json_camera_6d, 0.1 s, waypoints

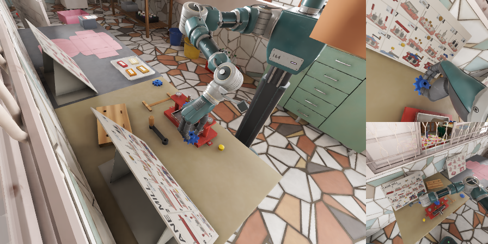R 31 40 613, -11 70 70, -88 26 -40, 20, tips 15 29 124, 23 65 125, 6 64 125, -10 42 56, -22 41 51. Base. Camera 592, 11 -70 -71
{"arm": {"position": [0.031, 0.040, 0.613], "rotation": [0.465, 0.663, -0.587, -0.878, 0.261, -0.401], "gripper": 0.020, "thumb": [0.015, 0.029, 0.124], "index": [0.023, 0.065, 0.125], "middle": [0.006, 0.064, 0.125], "ring": [-0.010, 0.042, 0.056], "little": [-0.022, 0.041, 0.051]}, "base": [0.000, 0.000, 0.000]}

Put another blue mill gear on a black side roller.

{"arm": {"position": [0.069, -0.056, 0.658], "rotation": [0.804, 0.482, -0.347, -0.584, 0.534, -0.611], "gripper": 0.005, "thumb": [0.017, 0.049, 0.118], "index": [0.022, 0.057, 0.123], "middle": [0.005, 0.054, 0.121], "ring": [-0.010, 0.042, 0.056], "little": [-0.021, 0.040, 0.052]}, "base": [0.001, -0.001, 0.000]}
